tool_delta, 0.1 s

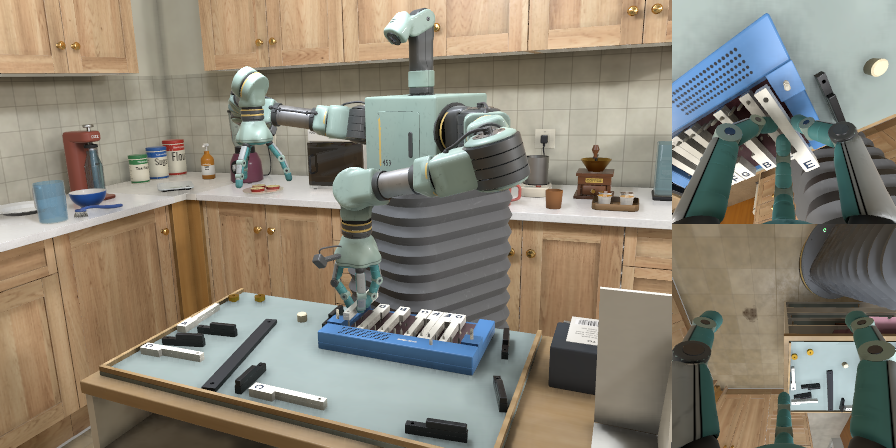R -217 228 1516, 0 100 0, 56 0 -83, 142, tips 0 -82 147, 71 41 147, -71 41 147. L 28 434 1113, -1 100 7, -90 -4 43, 16, tips 0 18 146, 12 -9 145, -13 -9 145. Base. Camera 505, -1 23 97, 100 4 0

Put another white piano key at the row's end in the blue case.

R500500500 L500499508499500500485t500496499i500503500m502503499 B500500500
